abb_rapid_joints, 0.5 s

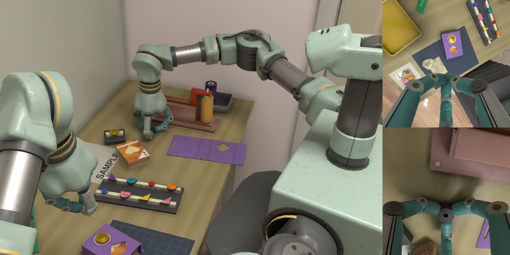R joints 99 34 -105 74 -111 99 16, 594 -243 2, 0 0 -100, -99 13 0, 20, tips 0 -19 132, 15 9 131, -15 9 132. L joints 111 59 -69 114 -107 132 -57, 382 256 235, 7 -25 -97, 26 -93 26, 0, tips 0 7 146, 6 -5 147, -7 -4 147. Torso joints 256. Base. Camera -25 615 744, 41 -72 -56, -86 -50 2
T_ROB_R: MoveAbsJ [98.8,33.8,-104.7,74.4,-110.6,99.1,16.4], vmax, fine, tool0;
T_ROB_R: g_MoveTo 19.7;
T_ROB_R: Set_thumb [0.0,-18.5,131.7];
T_ROB_R: Set_index [15.2,8.9,131.4];
T_ROB_R: Set_middle [-15.0,8.8,131.7];
T_ROB_L: MoveAbsJ [111.0,59.0,-69.5,113.6,-107.1,131.9,-57.4], vmax, fine, tool0;
T_ROB_L: g_MoveTo 0.0;
T_ROB_L: Set_thumb [0.0,7.0,146.3];
T_ROB_L: Set_index [6.3,-4.5,146.7];
T_ROB_L: Set_middle [-7.0,-4.3,146.8];
Set_torso [255.6];
Set_base [0.0,0.0,0.0];

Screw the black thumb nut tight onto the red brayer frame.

T_ROB_R: MoveAbsJ [100.9,33.7,-105.0,74.2,-110.0,101.0,14.1], vmax, fine, tool0;
T_ROB_R: g_MoveTo 4.8;
T_ROB_R: Set_thumb [0.0,-13.2,128.6];
T_ROB_R: Set_index [7.4,4.3,126.5];
T_ROB_R: Set_middle [-7.2,4.2,126.8];
T_ROB_L: Set_thumb [0.0,3.1,144.5];
T_ROB_L: Set_index [1.9,-1.7,144.1];
T_ROB_L: Set_middle [-3.2,-2.0,144.3];
Set_base [-0.1,-0.1,0.0];
